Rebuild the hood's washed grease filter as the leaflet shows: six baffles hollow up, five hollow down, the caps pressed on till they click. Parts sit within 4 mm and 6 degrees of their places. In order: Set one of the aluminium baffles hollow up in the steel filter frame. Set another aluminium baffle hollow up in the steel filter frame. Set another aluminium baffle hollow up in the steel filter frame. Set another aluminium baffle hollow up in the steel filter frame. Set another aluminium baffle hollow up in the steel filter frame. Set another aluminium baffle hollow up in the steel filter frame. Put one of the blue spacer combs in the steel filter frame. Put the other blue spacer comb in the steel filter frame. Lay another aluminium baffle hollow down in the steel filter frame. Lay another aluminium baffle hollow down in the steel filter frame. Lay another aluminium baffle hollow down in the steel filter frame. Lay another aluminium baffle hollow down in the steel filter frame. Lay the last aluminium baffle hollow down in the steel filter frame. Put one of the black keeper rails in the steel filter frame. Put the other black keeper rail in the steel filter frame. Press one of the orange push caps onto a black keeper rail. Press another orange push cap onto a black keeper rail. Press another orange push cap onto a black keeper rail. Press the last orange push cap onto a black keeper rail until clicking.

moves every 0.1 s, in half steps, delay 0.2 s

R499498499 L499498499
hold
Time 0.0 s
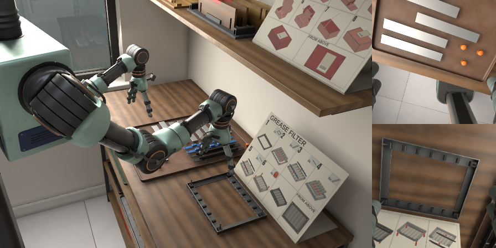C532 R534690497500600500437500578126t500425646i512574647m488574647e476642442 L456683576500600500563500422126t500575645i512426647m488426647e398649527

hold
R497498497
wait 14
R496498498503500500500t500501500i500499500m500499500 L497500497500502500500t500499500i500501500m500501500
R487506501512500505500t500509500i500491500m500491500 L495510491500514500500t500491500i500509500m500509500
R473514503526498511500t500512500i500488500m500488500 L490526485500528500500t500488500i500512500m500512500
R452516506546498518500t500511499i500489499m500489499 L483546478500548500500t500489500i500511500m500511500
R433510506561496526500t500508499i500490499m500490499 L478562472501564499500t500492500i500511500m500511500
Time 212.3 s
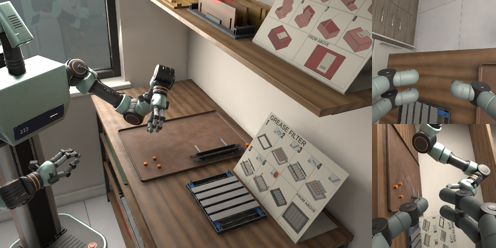C532 R408692498557504582510401498013t500484646i512514646m488514646e309729472 L474682529486571431462561569033t500526629i512476630m488476630e445703602

B497479579
B497480576
B497481572
B497482568
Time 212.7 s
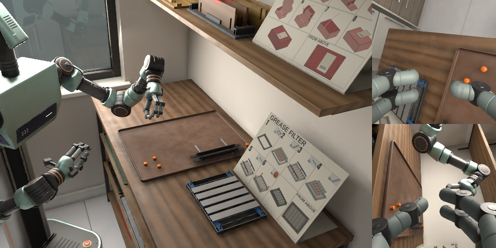C532 R414692508536503593510401500013t500484646i512514646m488514646e324729460 L471682554503571429446561559033t500526629i512476630m488476630e426703619

B498484559
B498487549
B498490539
B499493527
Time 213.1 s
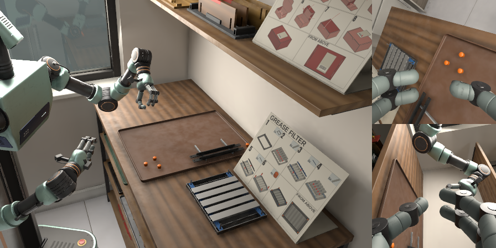C532 R417692519517504598510401502013t500484646i512514646m488514646e338729454 L464682575517571431436561547033t500526629i512476630m488476630e407703629

B500496515
B500498507
B502499509
B504498520
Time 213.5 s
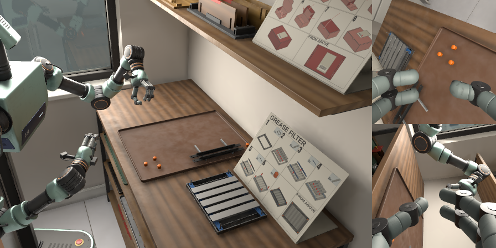C532 R418692523508504600510401503013t500484646i512514646m488514646e345729452 L460682583523571433432561541033t500526629i512476630m488476630e398703633

B507496533
B509494543
B511493552
B513493561
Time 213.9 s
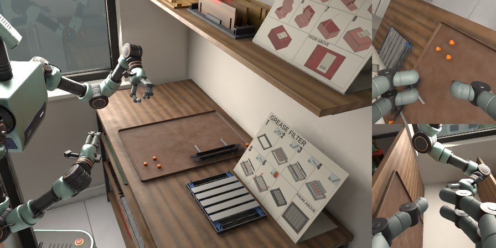C532 R420692528503504600510401503013t500484646i512514646m488514646e351729452 L458682590526571434430561537033t500526629i512476630m488476630e395703635

B515492570
B517492576
B518491579
B518491581
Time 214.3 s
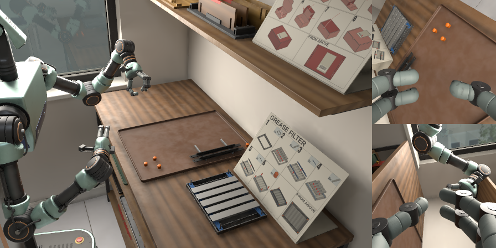C532 R426692540486503599509401505013t500484646i512514646m488514646e371729455 L453682608537571440425561525033t500526629i512476630m488476630e382703643

B518491582
B517492581
L496498499 B517492578
B516492573
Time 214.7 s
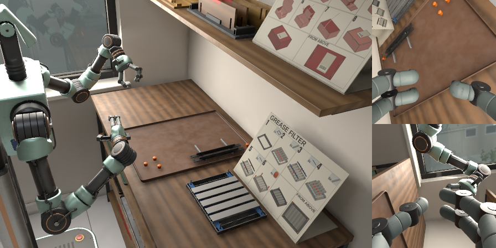C532 R430692560463503593508401507013t500484646i512514646m488514646e396729464 L441682632550571450421561507033t500526629i512476630m488476630e364703649

B514492565
B512493556
B510495548
B508496537
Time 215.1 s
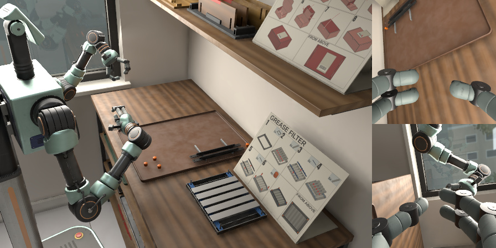C532 R430692578444504583506401508013t500484646i512514646m488514646e417729477 L425682651560571462421561490033t500526629i512476630m488476630e346703652

B505497526
B503498513
hold
hold
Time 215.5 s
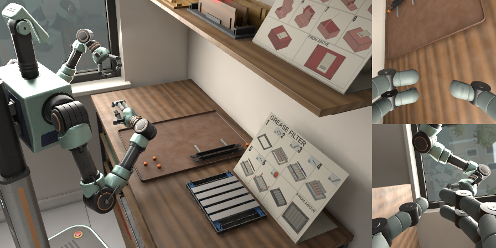C532 R428692588435504576505401509013t500484646i512514646m488514646e427729486 L415682660564571469423561481033t500526629i512476630m488476630e336703651

hold
hold
R520500490491498492500 L503504488499504496500
R544500479484496482500 L508512474497510492500
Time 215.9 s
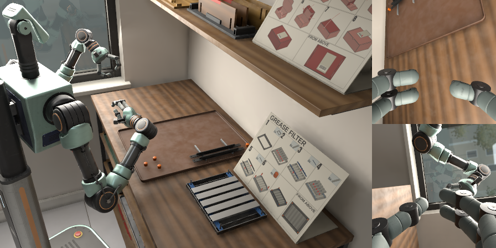C532 R428692588435504576505401509013t500484646i512514646m488514646e428729486 L414682660564571469423561480033t500526629i512476630m488476630e336703651

R572496466476496475500 L513518460494514489500
R592492459471498472500 L515522454494516485500
R622494466471506464500 L511528447492518483500
R655502487476518458500 L506532441491518482500
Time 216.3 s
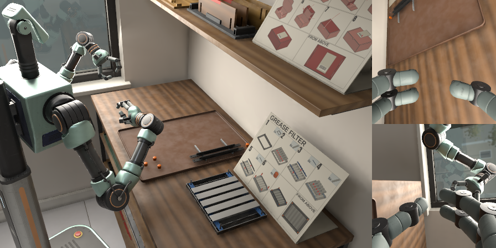C532 R436693585434519573494402519013t500484646i512514646m488514646e443722480 L416684656565567464425564484033t500526629i512476630m488476630e336706649

R685518507481528454500 L501534437490518483500
R709536519484536452500 L498538434487518482500
R707548520484536455500 L495538436485516484500
R702554509476536458500 L492536436485514484500
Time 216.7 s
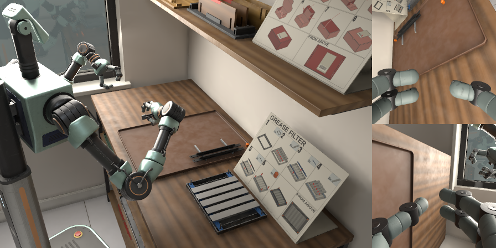C532 R469694581452549573470413539013t500484646i512514646m488514646e463706478 L418691643567556451432572489033t500526629i512476630m488476630e331714641

R682554496471532464500 L488534437486512485500
R659554486466528471500 L485534439485510486500
R636554478460522477500 L482534439480508487500
R614552472456518485500 L482534439478506487500
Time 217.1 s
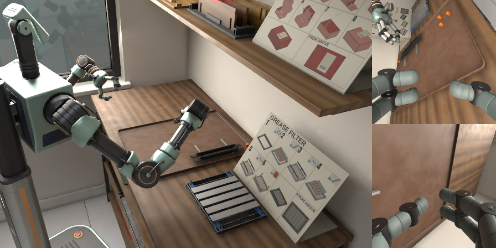C532 R512705583487569571459431560013t500484646i512514646m488514646e469704493 L417698630567543440439578488033t500526629i512476630m488476630e325722630

R592550469453514490500 L479534438475502486500
R569546466450508493500 L478534437474500485500
R544536465447502499500 L477534440472498486500
R524528465445498503500 L477534442469494488500
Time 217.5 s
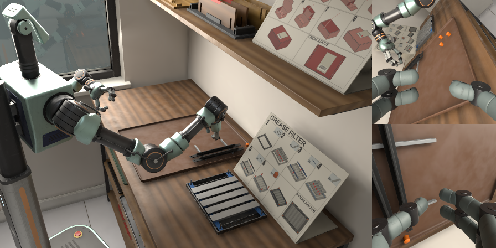C532 R538717576503587548462456581013t500484646i512514646m488514646e474697510 L414705617568526432446581477033t500526629i512476630m488476630e316728617

R507516472452494506500 L481528454471492492500
R497508480460494507500 L486518471481494494500
R494504489474496505500 L493506488492498496500
hold
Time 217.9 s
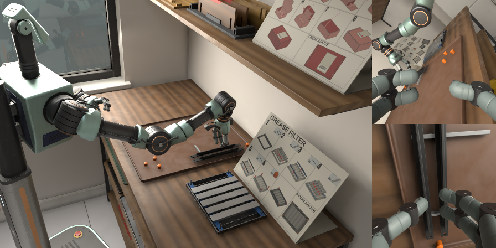C532 R545723567500599512461489592013t500484646i512514646m488514646e477685526 L409712604573504432455578456033t500526629i512476630m488476630e305731597

L497500500
hold
hold
hold
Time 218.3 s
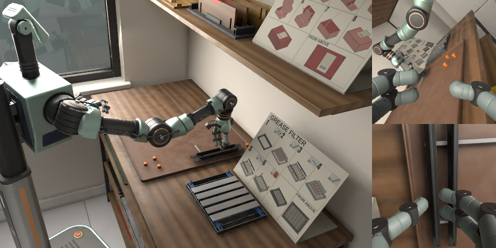C532 R545724566498600503460496592013t500484646i512514646m488514646e477684529 L409713603573501432457578455033t500526629i512476630m488476630e305731596

hold
R494498502 L498500501
hold
R496496501 L497500500
hold
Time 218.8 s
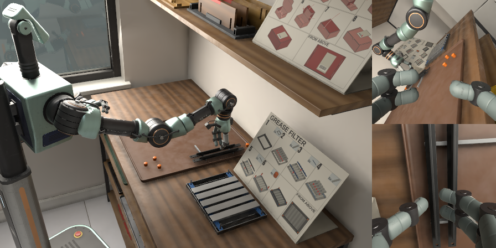C532 R545724566498600503460496592013t500484646i512514646m488514646e477684529 L409713603573501432456578455033t500526629i512476630m488476630e305731596

hold
R497516500
R497534500
R496542498500498500500
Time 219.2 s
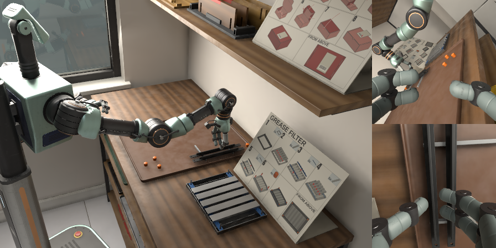C532 R545724567499600503460496592013t500484646i512514646m488514646e477684529 L409713604573501432457578455033t500526629i512476630m488476630e304731596

R499532498
R499524498
R497518500
R497508500
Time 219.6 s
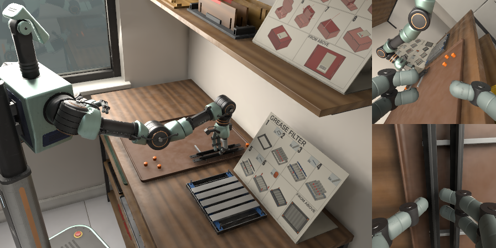C532 R545732567498600503459496591013t500484646i512514646m488514646e476686528 L409713604573501432456578455033t500526629i512476630m488476630e304731596

hold
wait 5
R498496497
hold
hold
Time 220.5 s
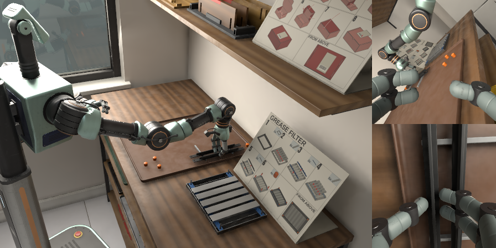C532 R545734567498600503459496591013t500484646i512514646m488514646e476687528 L409713604573501432456578455033t500526629i512476630m488476630e304731596

hold
R497498500t500505500i500496501m500496501
R498498501
Rt500505500i500495500m500495500
R497498500t500506500i500494500m500494500
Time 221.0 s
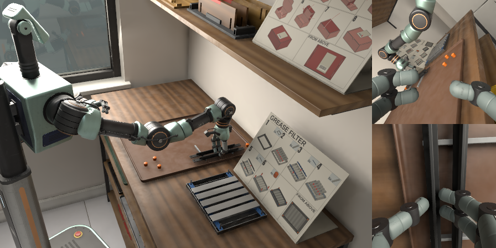C532 R545734566498600503459496591010t500486646i512513647m488513647e476687528 L409713604573501432456578455033t500526629i512476630m488476630e304731596

Rt500505500i500494500m500494500
Rt500501499i500499499m500498499
Rt500505497i500496497m500496497
Rt500509495i500494496m500494496
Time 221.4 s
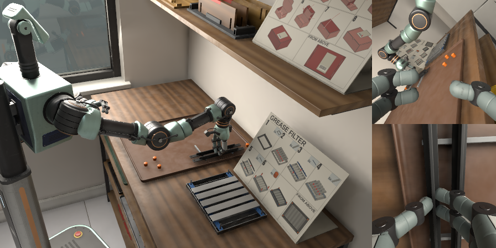C532 R545733567499600503459496591002t500490647i512509648m488509648e476687528 L409713604573501432457578455033t500526629i512476630m488476630e304731596

R497496500t500511495i500492496m500492496
R499488498499502498500t500510496i500492497
R502462499499500496500
R503434498501498492500
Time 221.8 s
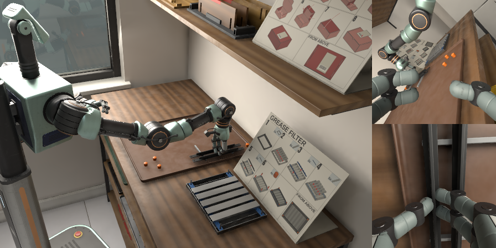C532 R545733566498600503460497591000t500492645i512509647m488509647e476687528 L409713604573501432456578455033t500526629i512476630m488476630e304731596

R510410490505498476500t500508496
R515400484507496462500
R518396477508496457500
R519380468510502450500
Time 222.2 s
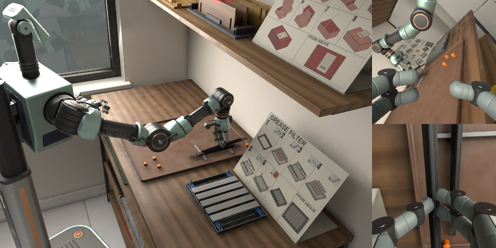C532 R547719566511599505459500591000t500492645i512509647m488509647e476688527 L409713604573501432456578455033t500526629i512476630m488476630e304731596

R519376456515512449500
R535378436521536462500
R553392418530558480500
R564400402539570489500
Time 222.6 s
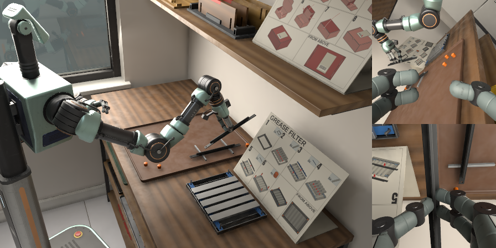C532 R552695558545589511464506593000t500492645i512509647m488509647e476693516 L409713604573501432456578455033t500526629i512476630m488476630e304731596

R561422397539572496500
R549476406533568508500
R538536417527564522500
R527588425521560534500
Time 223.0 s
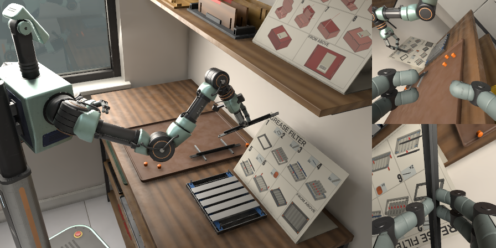C532 R567677536554584508519479596000t500492645i512509647m488509647e483681503 L409713603573501432457578455033t500526629i512476630m488476630e305731596

R516612428519558538500
R502620429515556541500
R488618427513558540500
R476616428511558539500
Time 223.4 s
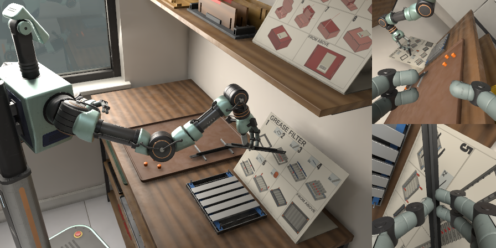C532 R571696522535594502558477578000t500492645i512509647m488509647e483679500 L409713604573501432456578455033t500526629i512476630m488476630e305731596

R469606436509554536500
R474578455505540526500
R482550473501524514500
R490522490
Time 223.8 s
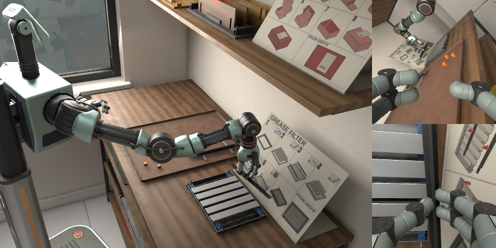C532 R566721508508600502588493547000t500492645i512509647m488509647e484678497 L409713603573502432456578455033t500526629i512476630m488476630e304731596

R493504498500502500500
R494494499500500500500
R497496500
Rt500507497i500491496m500491496
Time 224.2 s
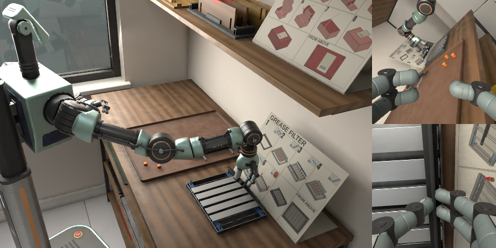C532 R564725506504600501591496540000t500492645i512509647m488509647e484678496 L409713603573501432456578455033t500526629i512476630m488476630e304731596

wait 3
R496496501
hold
R496496501
hold
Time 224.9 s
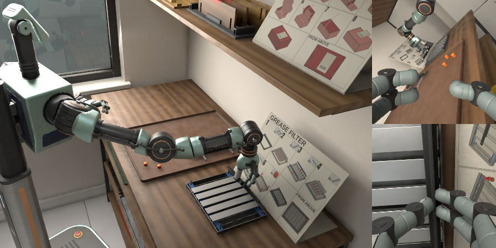C532 R564725506503600501591496540000t500492645i512509647m488509647e484677497 L409713603573501432456578455033t500526629i512476630m488476630e305731596

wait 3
R498498497
R498502497
R498506497501498502500
R498508497
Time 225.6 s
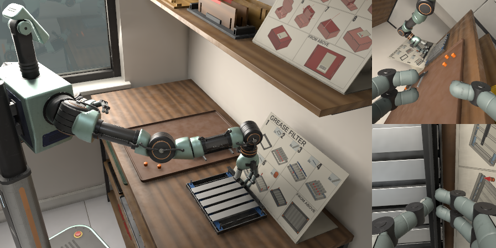C532 R564726505503600501591496540000t500492645i512509647m488509647e484677496 L409713603573501432456578455033t500526629i512476630m488476630e305731596

R497508500500500500500
R496508501
R496512501
R499512498
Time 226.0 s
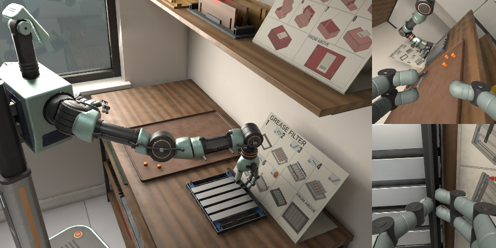C532 R564728505503600502591497541000t500492645i512509647m488509647e484677497 L409713603573501432456578455033t500526629i512476630m488476630e305731596

R497508500
hold
hold
hold
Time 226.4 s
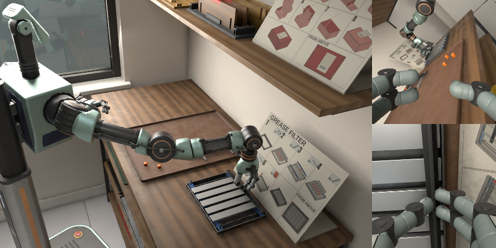C532 R565730505503600501591497541000t500492645i512509647m488509647e484677497 L409713603573501432456578455033t500526629i512476630m488476630e305731596

Rt500505498i500494497m500494497
Rt500501500i500499500m500499500
Rt500499500i500501500m500501500
Rt500498500i500503500m500503500
Rt500497500i500504500m500504500
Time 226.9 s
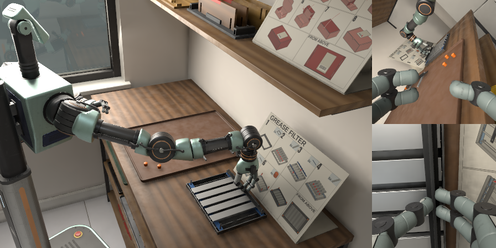C532 R565730505503600501591497541001t500491645i512509647m488509647e484678497 L409713603573501432456578455033t500526629i512476630m488476630e305731596

Rt500496500i500504500m500504500
Ri500503500m500503500
Rt500497500
hold
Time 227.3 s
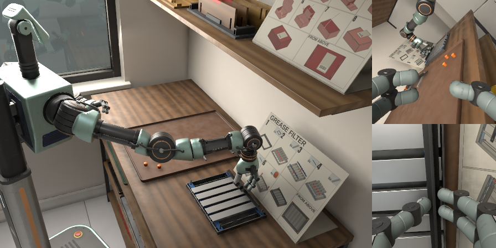C532 R565730505503600501591497541009t500487645i512513647m488513647e484677497 L409713603573501432456578455033t500526629i512476630m488476630e305731596

R497498500
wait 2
R496496501
R496494501
R497490500
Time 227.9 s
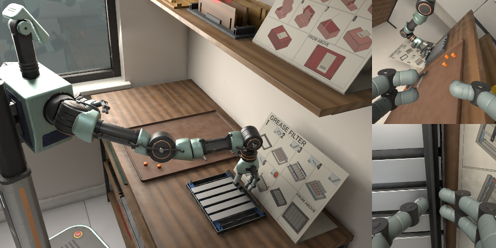C532 R565730505503600501591497541012t500485645i512514647m488514647e484677497 L409713603573501432456578455033t500526629i512476630m488476630e305731596

R497480500
R498466501496494495500
R507440510490476483500
R511420524482458473500
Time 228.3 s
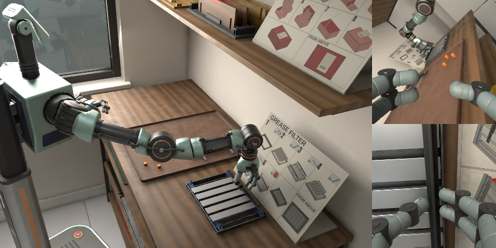C532 R565728505503600501591497541012t500485645i512514647m488514647e484677497 L409713603573502432456578455033t500526629i512476630m488476630e305731596

R505416551478440467500
R497422582475424466500
R483440615480416473500
R470458634485418486500
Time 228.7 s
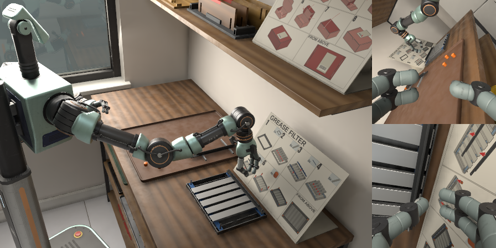C532 R567710515528596493564487576012t500485645i512514647m488514647e481684496 L409713603573502432456578455033t500526629i512476630m488476630e305731596

R460482640489422498500
R455502633490430507500
R448524628491434514500
R444542619491438522500
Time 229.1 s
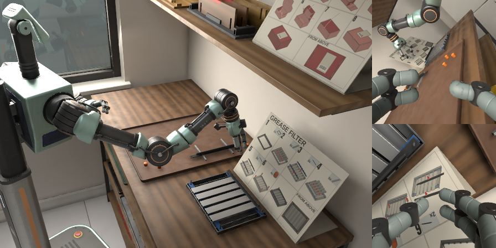C532 R561706540534594501518493598012t500485645i512514647m488514647e480688505 L409713604573501432456578455033t500526629i512476630m488476630e305731596

R436558608491444532500
R431566599490448537500
R442554573492462533500
R454538549496474525500
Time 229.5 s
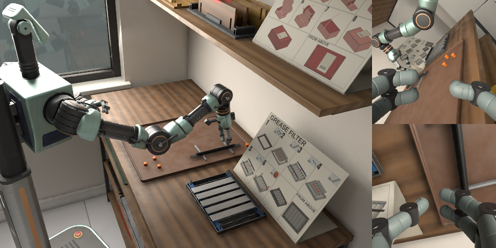C532 R549716565515599505476498597012t500485645i512514647m488514647e477689523 L409713603573501432456578455033t500526629i512476630m488476630e305731596

R474516522498486514500
R491504504
hold
hold
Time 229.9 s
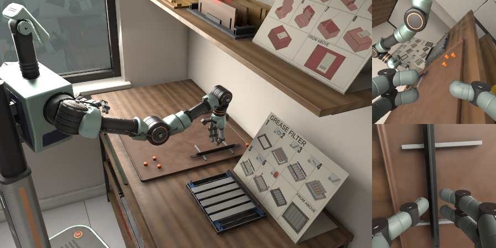C532 R541723574498600503460496591012t500485645i512514647m488514647e475684533 L409713604573501432457578455033t500526629i512476630m488476630e304731596

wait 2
R498498497
R499498496
hold
R499498498
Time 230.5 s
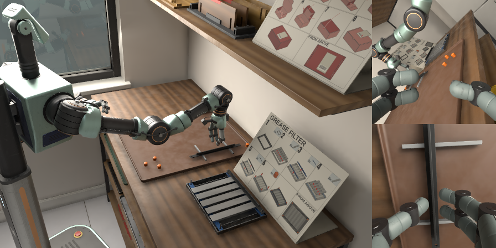C532 R541723574498600503460496592012t500485645i512514647m488514647e475684533 L409713604573501432456578455033t500526629i512476630m488476630e304731596

hold
hold
R497508500
R496526501
R496536501
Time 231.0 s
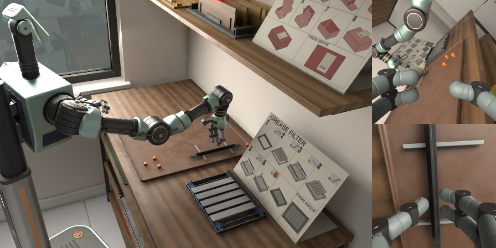C532 R542724573499600503460496592012t500485645i512514647m488514647e475684533 L409713604573501432456578455033t500526629i512476630m488476630e304731596

R498538501
R498530501
R497522500
R497510500
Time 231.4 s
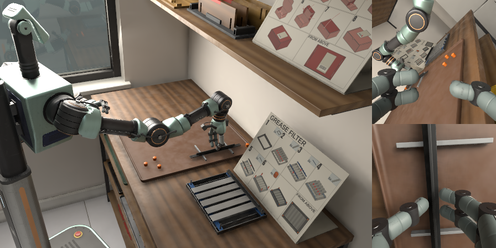C532 R542731574498600503460496592012t500485645i512514647m488514647e474686533 L409713604573501432456578455033t500526629i512476630m488476630e304731596

hold
hold
Rt500501500i500499500m500499500
R498498497499500498500t500505500i500494500m500494500
hold
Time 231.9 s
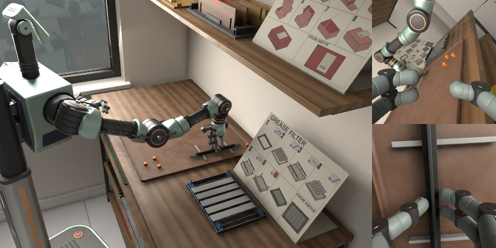C532 R541734574498600503460496592012t500485645i512514647m488514647e474687533 L409713604573501432457578455033t500526629i512476630m488476630e304731596

Rt500505500i500494500m500494500
Rt500505500i500494500m500494500
Rt500501499i500498499m500498499
Rt500504498i500497498m500497498
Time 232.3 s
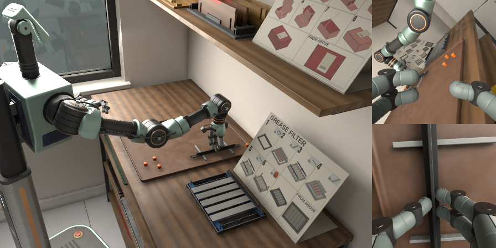C532 R541733574499600503460497592003t500489646i512509647m488509647e474687533 L409713604573501432457578455033t500526629i512476630m488476630e304731596

Rt500508496i500494497m500494497
Rt500510496i500493497m500493497
R497496500
R497490500t500509496i500492497m500492497
R497470500502500499500
